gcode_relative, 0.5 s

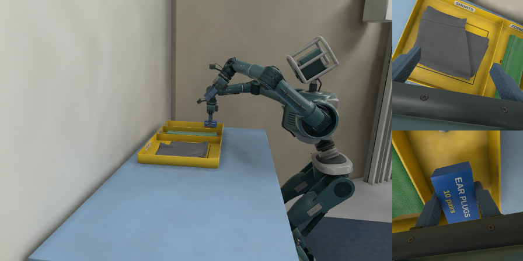R 563 -353 68, 0 2 -100, -2 -100 -2, 49. L 563 62 303, 62 8 -78, 13 -99 -1, 109. Base. Camera 461 1649 555, 9 -96 -26, -99 -10 2

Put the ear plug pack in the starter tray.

T1 G91 G1 X0.5 Y0.3 Z-11.0 A0.0 B0.0 C0.0 S47.0
